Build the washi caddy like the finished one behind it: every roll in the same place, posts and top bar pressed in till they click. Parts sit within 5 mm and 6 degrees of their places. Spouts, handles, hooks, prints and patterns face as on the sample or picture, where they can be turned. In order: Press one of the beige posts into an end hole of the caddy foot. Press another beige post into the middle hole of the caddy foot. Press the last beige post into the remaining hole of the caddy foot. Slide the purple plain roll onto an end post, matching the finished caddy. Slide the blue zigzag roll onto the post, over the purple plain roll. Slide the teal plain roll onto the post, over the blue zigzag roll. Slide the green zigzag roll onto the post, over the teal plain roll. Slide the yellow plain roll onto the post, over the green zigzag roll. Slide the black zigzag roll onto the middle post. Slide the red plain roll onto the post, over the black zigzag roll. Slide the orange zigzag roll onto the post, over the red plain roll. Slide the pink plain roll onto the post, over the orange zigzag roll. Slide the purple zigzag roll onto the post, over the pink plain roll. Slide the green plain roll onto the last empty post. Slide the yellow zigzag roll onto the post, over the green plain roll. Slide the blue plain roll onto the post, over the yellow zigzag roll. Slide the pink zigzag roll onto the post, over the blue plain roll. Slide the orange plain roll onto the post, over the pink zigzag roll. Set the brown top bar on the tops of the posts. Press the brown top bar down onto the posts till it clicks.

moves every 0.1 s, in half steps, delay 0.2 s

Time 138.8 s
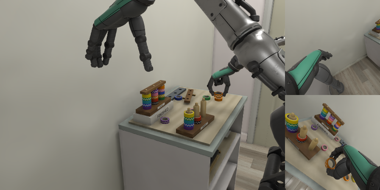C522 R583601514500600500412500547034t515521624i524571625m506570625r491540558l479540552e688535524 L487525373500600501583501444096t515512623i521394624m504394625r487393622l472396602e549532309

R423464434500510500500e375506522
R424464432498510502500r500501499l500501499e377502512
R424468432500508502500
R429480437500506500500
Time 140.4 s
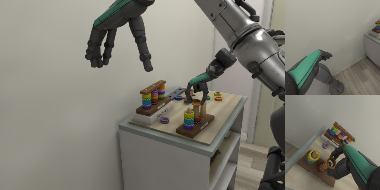C522 R553600487500600500419500558034t515521624i524571625m506570625r490542556l478542551e637543529 L487525373500600501583501444096t515512623i521394624m504394625r487393622l472396602e549532309

R500548500
R502532498
R502516500
hold
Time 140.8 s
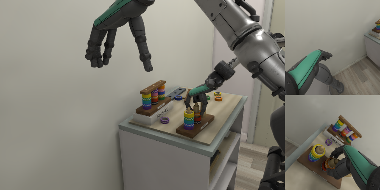C522 R553611487500600500419500558034t515521624i524571625m506570625r490542556l478542551e637547528 L487525373500600501583501444096t515512623i521394624m504394625r487393622l472396602e549532309

R500500500
hold
Rt500514497i499493498m500492497r500501500
Rt500505499i500497499m500497499
R502500498t500499500i500501500m500501500r500499500
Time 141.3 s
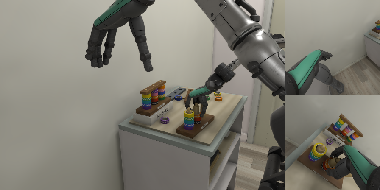C522 R553613487500600500419500558034t515521624i524571625m506570625r490542556l478542551e637548528 L487525373500600501583501444096t515512623i521394624m504394625r487393622l472396602e549532309

Rt500499500i500502500m500502500r500499500
Rt500499500i500502500m500502500
R500498500t500498500i500502500m500502500
R500492500t500495500i500506500m500506500r500500501l500499501
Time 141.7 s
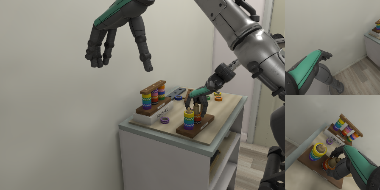C522 R553613487500600500419500558038t515519624i524573625m506572625r490541556l478542551e637548528 L487525373500600501583501444096t515512623i521394624m504394625r487393622l472396602e549532309

R500478502t500490500i500511500m500511500r500499504
R499464506t500488500i500514500m500514500l501498505
R501440516i500510500r500499507l500499503
R504422531498498498500l501499506
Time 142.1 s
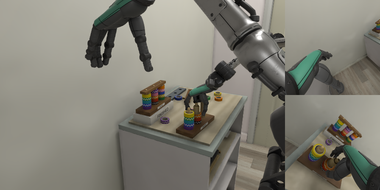C522 R553610488500600500419500558053t515512624i524581625m506581625r490541558l478541552e637548528 L487525373500600501583501444096t515512623i521394624m504394625r487393622l472396602e549532309

R507428556498496498500
R509448579500494500500r500500502l501499504e560464514
R510476594r500500502
R512500596500496500500
